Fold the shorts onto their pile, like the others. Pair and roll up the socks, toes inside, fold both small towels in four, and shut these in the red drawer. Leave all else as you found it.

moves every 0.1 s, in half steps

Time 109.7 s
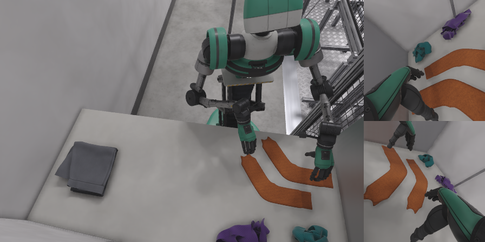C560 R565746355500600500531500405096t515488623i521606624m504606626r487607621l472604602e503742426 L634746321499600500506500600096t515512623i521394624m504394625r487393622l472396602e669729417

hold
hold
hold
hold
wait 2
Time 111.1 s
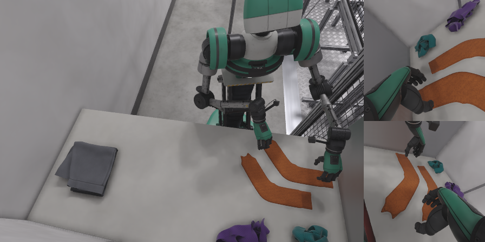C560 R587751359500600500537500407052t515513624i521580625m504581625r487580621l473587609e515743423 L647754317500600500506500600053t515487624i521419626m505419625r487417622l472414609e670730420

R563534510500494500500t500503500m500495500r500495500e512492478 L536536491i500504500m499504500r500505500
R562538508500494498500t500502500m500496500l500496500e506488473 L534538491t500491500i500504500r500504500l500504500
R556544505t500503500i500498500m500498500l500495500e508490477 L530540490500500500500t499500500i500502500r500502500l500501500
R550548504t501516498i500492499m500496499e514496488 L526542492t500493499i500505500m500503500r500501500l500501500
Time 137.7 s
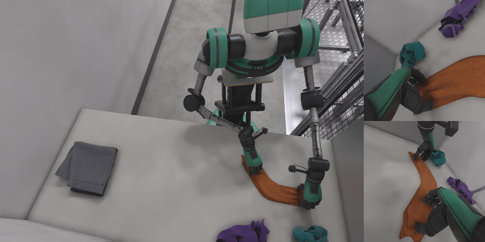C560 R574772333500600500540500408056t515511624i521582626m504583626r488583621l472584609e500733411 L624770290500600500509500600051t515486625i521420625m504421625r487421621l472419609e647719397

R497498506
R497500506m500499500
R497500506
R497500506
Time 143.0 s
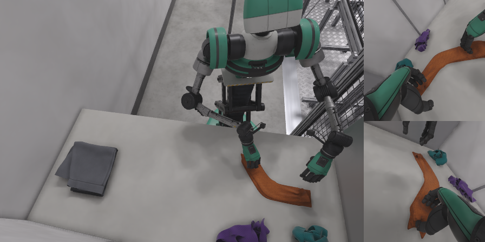C560 R574773340500600499541499409046t515516624i521578626m504577625r488577622l472579609e497735416 L630750317501600500560500580050t515486624i521421625m504421625r487421621l472419609e671724412

Rt500504500i500495500m500495500r500495500l500495500
Rt500504500i500495500r500495500l500495500
R498506502t500504500i500495500m500496500r500495500l500495500
Rt500504500i500495500m500496500r500495500l500495500
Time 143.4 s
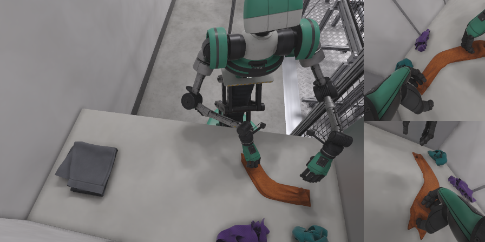C560 R574773340500600499541499409036t515521624i521573626m504572625r488571622l472573609e497735416 L630750317501600500560500580050t515486624i521421625m504421625r487421621l472419609e671724412

R500508502t500504500i500494500m500496500r500495500l500495500
Rt500504500i500494500m500496500r500495500l500495500
Rt500504500i500494500m500496500r500495500l500495500
Rt500504500i500494500m500496501r500495500l500495500
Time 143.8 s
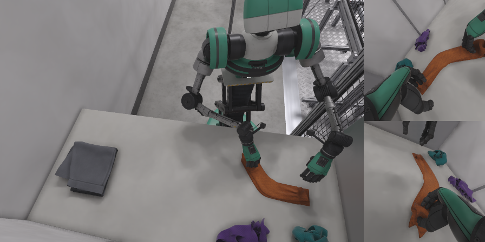C560 R574773340500600499541499409027t515525624i521567626m504567625r488565622l472567609e497735416 L630750317501600500560500580050t515486624i521421625m504421625r487421621l472419609e671724412

Rt500504500i500494500m500496501r500495500l500495500
Rt500505500i500494500m500496500r500495500l500495500
Rt500505500i500493500m500495500r500495500l500495500
Rt500505500i500493500m500495500r500495500l501495500
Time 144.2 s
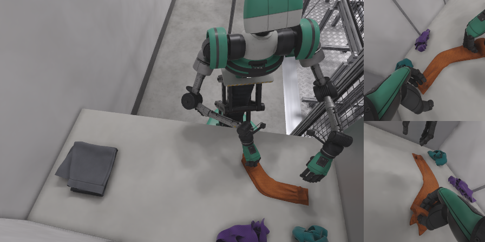C560 R574773340500600499541499409016t515531624i521561626m504562625r488559622l472560609e497735416 L630750317501600500560500580050t515486624i521421625m504421625r487421621l472419609e671724412

R498508502t500505500i500493499m500496500r500495500l501495500
Rt500505500i500493499m500495500r500495500l500495500
Rt500505500i500493499m500496500r500495500l500495500
R497506504t500506500m500496501r500495500l500495500
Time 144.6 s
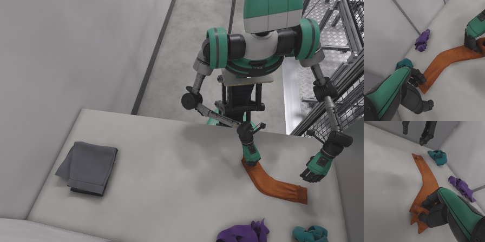C560 R574773340500600499541499409005t515535625i521554626m504555625r488553622l472554609e497735415 L630750317501600500560500580050t515486624i521421625m504421625r487421621l472419609e671724412

Rt500507499m500496500r500495500l500495500
Rt500508499i500500499m500495500r500495500
Rt500504499m500494500
Rt500506498i500498499m500499499
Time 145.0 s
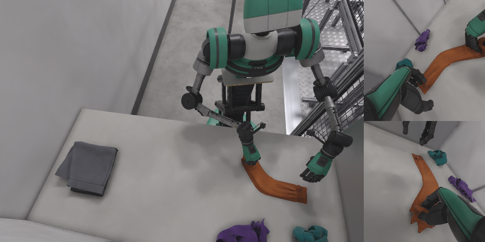C560 R574773340500600499541499409003t515535626i521554625m504553626r488547622l472549609e497735415 L630750317501600500560500580050t515486624i521421625m504421625r487421621l472419609e671724412

Rt501520493i499490497m500496497
Rt503534485i498483493m500493495
Rt505542477i498477489m501489494
R498508502
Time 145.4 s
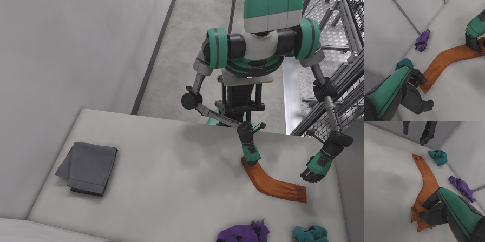C560 R574773341500600499541499409000t514538625i518553626m504553625r488547622l472549609e497735416 L630750317501600500560500580050t515486624i521421625m504421625r487421621l472419609e671724412

R498508500
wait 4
R500506502
hold
hold
R500508502
hold
hold
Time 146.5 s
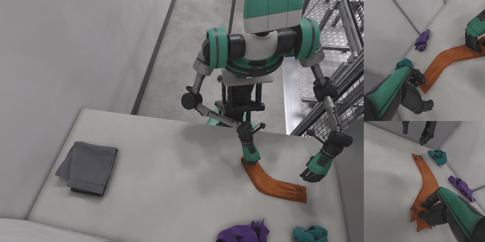C560 R573773340500600499541499409000t516538625i520553626m506553625r488547622l472549609e497735416 L630750317501600500560500580050t515486624i521421625m504421625r487421621l472419609e671724412

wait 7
R500506502
hold
hold
hold
R500508502
hold
hold
R499496506
R496490512502502500500
R491484519
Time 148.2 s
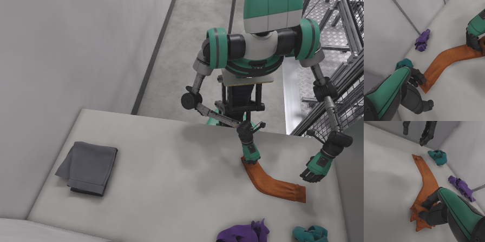C560 R573772341500600500540500408000t516539625i520553626m506553625r488547622l472549609e497735416 L630750317501600500560500580050t515486624i521421625m504421625r487421621l472419609e671724412

R486480526
R481482531500496500500
R476492535502492500500
R474498536502490500500
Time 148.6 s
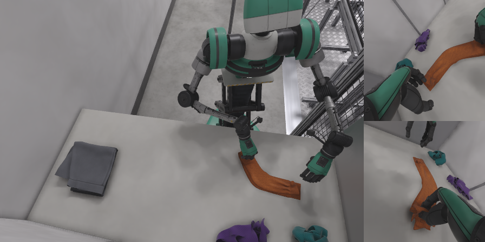C560 R569769348500600500542500409000t516539625i520553626m506553625r488547622l472549609e491734419 L630750317500600500560500580050t515486624i521421625m504421625r487421621l472419609e671724412

R472498536500490500500
R470500534500492500500
R469500532500492500500
R467500531502492500500
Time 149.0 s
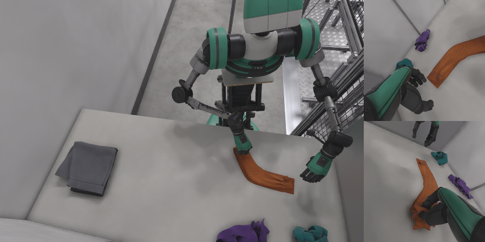C560 R563769355500600500548500412000t516539625i520553626m506553625r488547622l472549609e483731425 L630750317500600500560500580050t515486624i521421625m504421625r487421621l472419609e671724412

R467500531502492500500
R467498531500494500500
R467498529500494500500
R469500528502494500500
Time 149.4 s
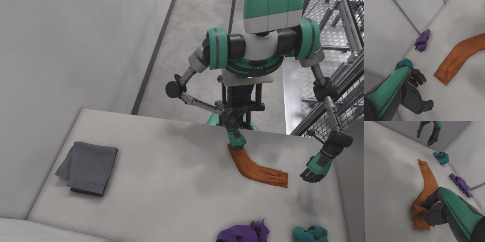C560 R557768361500600500552500415000t516539625i520553626m506553625r488547622l472549609e475725431 L630750317500600500560500580050t515486624i521421625m504421625r487421621l472419609e671724412

R472500522502494500500
R479500515
R484502512500498500500
hold
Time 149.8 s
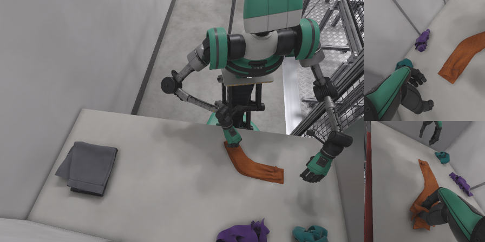C560 R552769365500600500555500416000t516539625i520553626m506553625r488547622l472549609e469721434 L630750317500600500560500580050t515486624i521421625m504421625r487421621l472419609e671724412

hold
hold
hold
R500496498506500503500
R501494496511500506500
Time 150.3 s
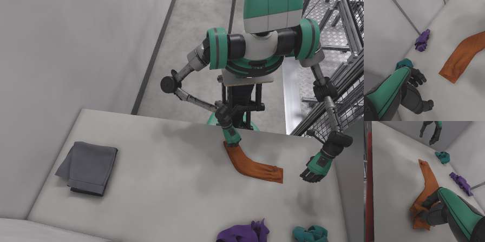C560 R552768365499600502555502416000t516539625i520553626m506553625r488547622l472549609e469721434 L630750317501600500560500580050t515486624i521421625m504421625r487421621l472419609e671724412

R505492495517502511500
R505490493520502513500
R508488489522502516500
R508490489522502516500
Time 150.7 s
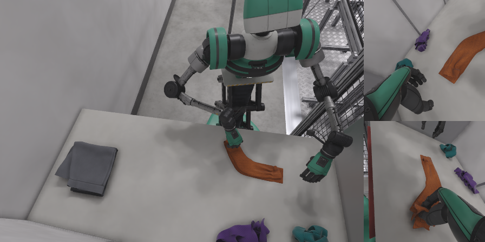C560 R552767364491598515553518417000t516539625i520553626m506553625r488547622l472549609e475724426 L630750317501600500560500580050t515486624i521421625m504421625r487421621l472419609e671724412

R508492489524502514500
R506494489524502514500
R506494489524502516500
R508496489522502516500
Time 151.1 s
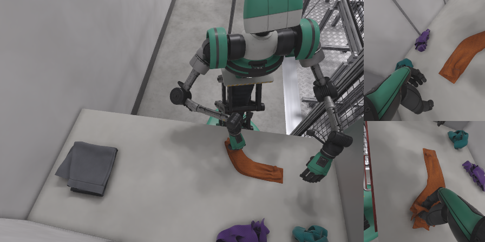C560 R553765362483594530549534420000t516539625i520553626m506553625r488547622l472549609e483726416 L630750317501600500560500580050t515486624i521421625m504421625r487421621l472419609e671724412

R508496487522500514500
R508498485524502514500
R508498485524502514500
R509498483524502516500
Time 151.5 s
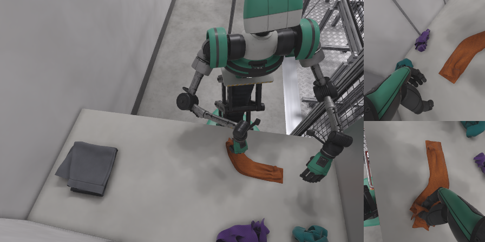C560 R555765360473584547543555428000t516539625i520553626m506553625r488547622l472549609e493726407 L630750317501600500560500580050t515486624i521421625m504421625r487421621l472419609e671724412

R509500483522502516500
R511502483522502514500e539480458
R508502485522502514500e533470455
R508502485522502514500e533466455
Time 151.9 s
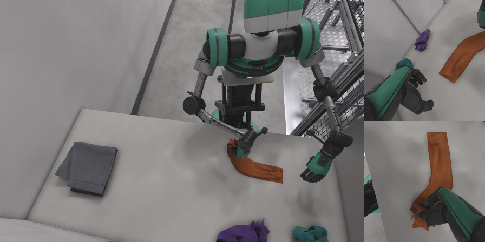C560 R556764357466571561535570438000t516539625i520553626m506552625r488547622l472549609e501722398 L630750317501600500560500580050t515486624i521421625m504421625r487421621l472419609e671724412

R508504485524500514500e537466457
R508506485524500514500e543466460
R508508485522500514500e546468465
R508510485522502514500e550468467
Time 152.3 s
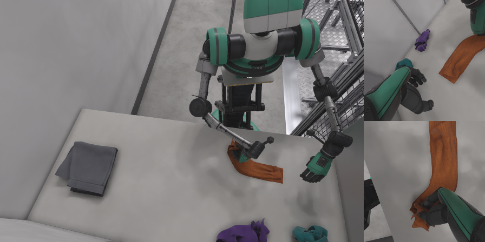C560 R558765355460556572528583451000t516539625i520553626m506552625r488547622l472549609e510715389 L630750317501600500560500580050t515486624i521421625m504421625r487421621l472419609e671724412

R508512487521502511500e549470471
R506510487517502511500e548472477
R505508491513500508500e539478484
R503506494509500505500e530484489
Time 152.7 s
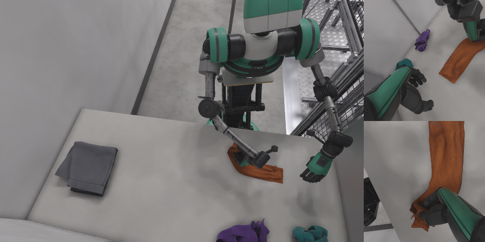C560 R559767352457542580520591463000t516539625i520553626m506552625r488547622l472549609e520709384 L630750317501600500560500580050t515486624i521421625m504421625r487421621l472419609e671724412

hold
R500498498
hold
hold
R500498500t504534482i499482491m499493496r499504500l499503501
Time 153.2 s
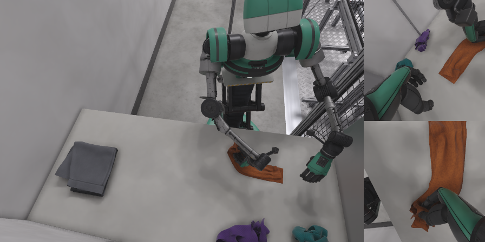C560 R559767352456541580520591465000t516539625i520553626m506552625r488547622l472549609e522708384 L630750317501600500560500580050t515486624i521421625m504421625r487421621l472419609e671724412

R500496500t501510495i500502499m498509501r498518502l497514503
R500494500t499481500i501526501m498522501r497536502l498530502e497488495
R500494498t499467500i500528500m499526500r499532500l501529500e497484493
R503492496t499465501i500523499m500520500r502519498l503523497e501484492
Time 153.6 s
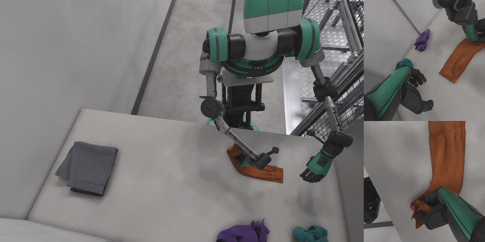C560 R559766352456541580520591464031t515525625i521573627m504570625r485577624l470576612e521706383 L630750317501600500560500580050t515486624i521421625m504421625r487421621l472419609e671724412

R505494493t500482500i500512499m500520499r503510497e507488495
R506496489498500500500m500519499r502508498l501506498e509486493
R509496483496500497500i500503500m499518499r501507498e511486494
R511496479494500497500t500501500m499517500r501505499
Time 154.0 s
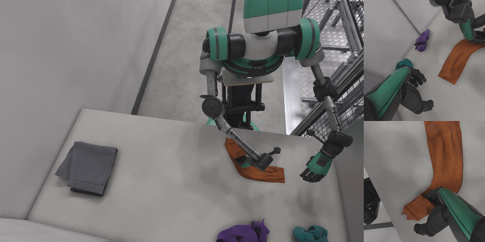C560 R560764349457543579520590462061t515507625i521585626m504582624r488587621l472587609e522703381 L630750317501600500560500580050t515486624i521421625m504421625r487421621l472419609e671724412

R514494478495500495500
R512490476491500495500m500513500r500500501
R512486476487500492500m500509500r499498501
R511478479483500489500m500505500r499497501
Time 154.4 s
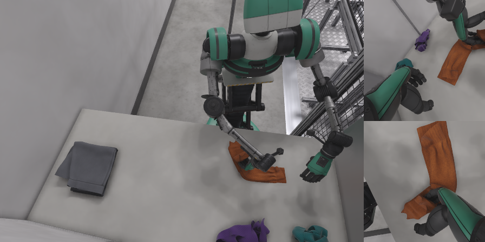C560 R563762344458549576523587456067t515508624i521586625m504595625r488589621l472588609e524701381 L630750317500600500560500580050t515486624i521421625m504421625r487421621l472419609e671724412

R509470483478500486500m500500501 L498498500
R504462490474500486500m500493501
R500458498472500484500m500490501
R496458510470500483500m500492500
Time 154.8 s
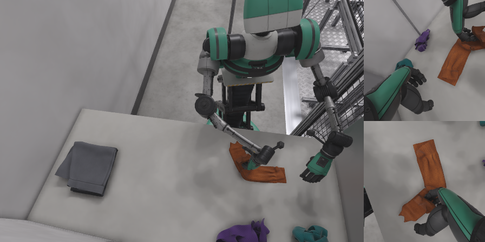C560 R564757342463564567531577444066t515508624i521586625m504592625r488587622l472588609e512700381 L630750317500600500560500580050t515486624i521421625m504421625r487421621l472419609e671724412

R489462519470500483500
R486470526472500484500m500498500e417494526
R483480532472502484500e420498532
R480488537472502484500e423512543
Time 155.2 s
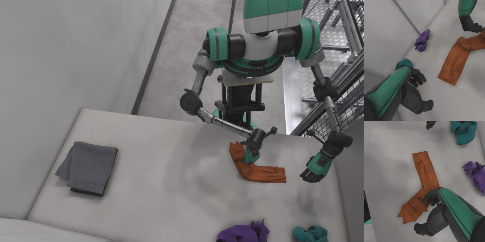C560 R562750346473583549539556427062t515508624i521586625m504586626r488586622l472588609e495699387 L630750317500600500560500580050t515486624i521421625m504421625r487421621l472419609e671724412

R478494537472500484500
R481498533474500486500
R486498526478500486500
R493500517487500492500
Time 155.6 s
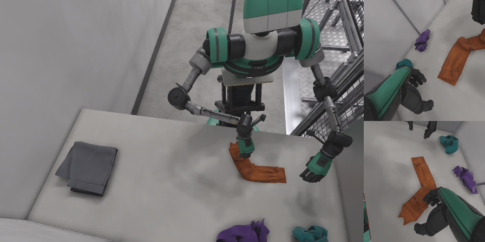C560 R559750352482593532544536418062t515508624i521586625m504585626r488586622l472588609e481701396 L630750317500600500560500580050t515486624i521421625m504421625r487421621l472419609e671724412

hold
hold
hold
R500502498498500498500t500502500i500497500m500497500r500497500l501496500 L490500502500502502500t500497500i500502500m500502500r500503500l500502500
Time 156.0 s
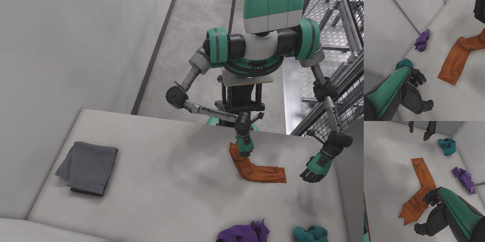C560 R559750352483594530545534417062t515508624i521586625m504585626r488586622l472588609e480701397 L630750317500600500560500580050t515486624i521421625m504421625r487421621l472419609e671724412

R501504496498502498500t500505500i500495500m500495500r500495500l501494500 L475500504500504502500t500495500i500505500m500504500r500505500l500504500
R499508494496506497500m500495500r500495500l500494500 L459500506500508502500t500495500m500504500r500505500l500504500
R499512492496508499500t500504500i500495500m500494500r500495500l500495500 L447500504498512502500t500495500i500505500m500504500r500505500l501505500
R502516490494508499500t500504500i500495500m500495500r500495500l500495500 L443504505498514502500t500496500i500504500m500504500r500505500l501505500
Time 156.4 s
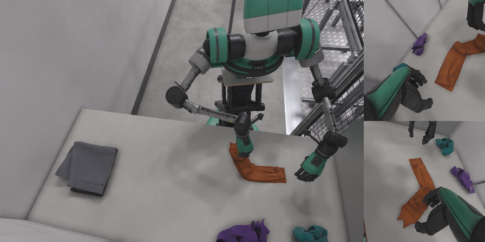C560 R559751351486595528542532415052t515513624i521580625m504580626r488581622l473580609e480702398 L622750318499600499564501577040t515481625i521426625m504425625r487426622l472423609e668725411

R502516490494506497500t500504500i500495500m500494500r500495500l500494500 L443506505500514502500t500496500i500504500m500504500r500505500l500504500
R501516492494506497500t500504500i500495500m500494500r500495500l500495500 L444506506500512502500t500496500i500504500m500504500r500505500l500504500
R501516492494508497500t500504500i500495500m500494500r500495500l500495500 L442508507498512502500t500495500i501504500m500504500r500505500l500504500
R501518492494508497500t500504500i500495500m500494500r500495500l500495500 L442510507498514502500t500495500i501504500m500504500r500505500l500505500
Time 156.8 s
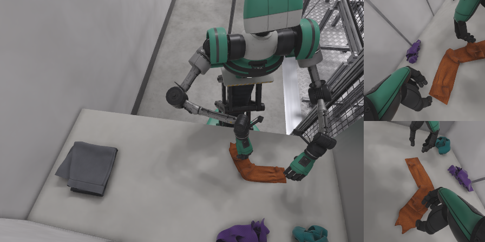C560 R559755349489596525539528412040t515517624i521574626m504572626r488575622l473574609e480704399 L610751319498600499571502571030t515476625i521431625m504430625r487433622l473429609e663726409

R501518492494508497500t500504500i500495500m500494500r500495500l500495500 L442512507498516502500t500495500i500504500m500504500r500505500l500505500
R501520494494508497500t500505500i500495500m500494500r500495500l500495500 L444512506498514502500t500495500i500504500m500504500r500505500l500505500
R503520494492508497500t500505500i500494500m500494500r500495500l500495500 L444514506500514502500t500495500i500504500m500504500r500505500l500505500
R503520494494508497500t500505500i500494500m500494500r500495500l500495500 L446516506500514502500t500495500i500504500m500504500r500505500l500506500
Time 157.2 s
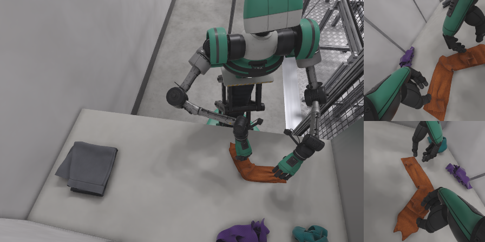C560 R560759347492597522534523409028t515523625i521567626m504564626r488568622l472567609e480706400 L599754320497600498578504563019t515470625i521436625m504435625r487439622l472435609e658727407

R503520494494506497500t500505500i500494500m500494500r500495500l500495500 L446518506497516504500t500495500i500504500m500504500r500504500l500506500
R501522494t500505500i500494500m500494500r500495500l500495500 L448522506498514502500t500495500i500505500m500504500
R503522496496502499500t500505500i500494500r500495500l500495500 L451526504500512502500t500496500i500505500m500504500
R503522496496500499500t500505500i500495500r500495500 L453532505500510500500i500504500m500504500
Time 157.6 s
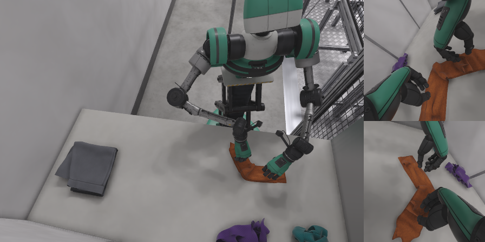C560 R560764346494598519531520407015t515528625i521560626m504557626r488562622l472561609e480708401 L588759321495600498584505554008t515464625i521441625m504440625r487443622l472441609e652727405

R503520496t500505500r500495500 L459536504500508500500t500495499m500501500
R502518498498500498500t500506500 L465538505498508500500t501487496i499505498m500502499
R502516498t500506500 L471534504t499500500i500501500m500501500
R502512498498500500500t500506498i500495499m500497499r500494500l500495500 L479526503500504500500t499504501
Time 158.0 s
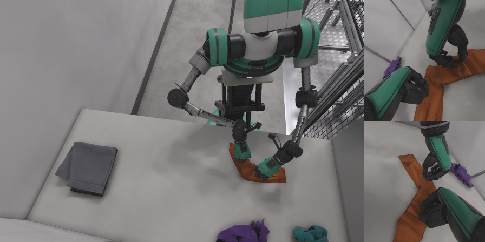C560 R561768345495598518532518407006t516535625i521557626m504557626r488557622l472559609e481709401 L580766322495600497587505550000t516457623i521445625m504443625r487443622l472441609e647728405

R502508500t499502500i500499500m500500499r500499500l500497500 L486518502500504500500i500499501m500501501
Rr500501500l500501500 L492508501
Ri500502500m500501500
hold
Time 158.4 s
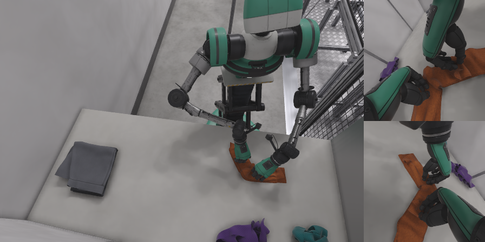C560 R561769345495598517532518407004t515537625i521555625m504556625r488556622l472558609e481710402 L578769322495600498588505548004t515462624i521444626m504444626r487443622l472441609e645728405

hold
R500500500 L502502500
L500504500
L500506500
L500506500
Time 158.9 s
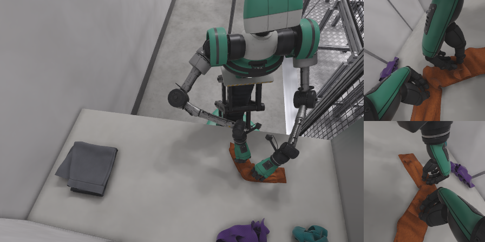C560 R561769345495598517532518407004t515537625i521556625m504556625r488557622l472559609e481710402 L578769322495600497587505548004t515462624i521444626m504444626r487443622l472441609e645728405

L500506500
L500506500
L500506500
L500506500
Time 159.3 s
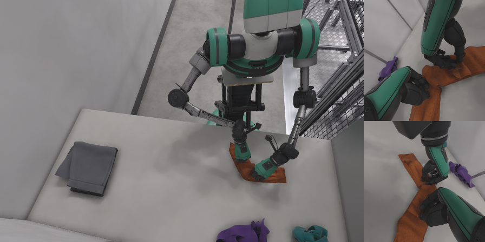C560 R561769345495598517532518407004t515537625i521556625m504556625r488557622l472559609e481710402 L578771322495600497587505548003t515462624i521444626m504444625r487443622l472441609e645729405

hold
L500504502
hold
hold
L500504500t501501500i501500500m499499500
